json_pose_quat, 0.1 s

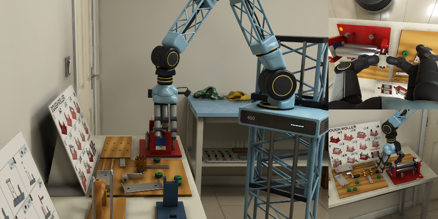R 530 -261 987, -7 -6 -100, 75 65 -9, 17, tips 0 -23 159, 30 96 176, 0 18 160, -30 108 170. Base. Camera 1805 712 1404, -78 -59 -21, -61 79 2
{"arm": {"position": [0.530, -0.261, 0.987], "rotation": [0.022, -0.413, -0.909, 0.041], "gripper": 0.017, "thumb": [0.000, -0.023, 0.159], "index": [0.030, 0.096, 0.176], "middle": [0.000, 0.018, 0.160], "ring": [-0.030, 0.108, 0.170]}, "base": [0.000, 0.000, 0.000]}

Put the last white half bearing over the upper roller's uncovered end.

{"arm": {"position": [0.530, -0.260, 0.985], "rotation": [0.015, -0.418, -0.908, 0.031], "gripper": 0.003, "thumb": [0.000, -0.014, 0.154], "index": [0.030, 0.095, 0.176], "middle": [0.000, 0.006, 0.155]}}
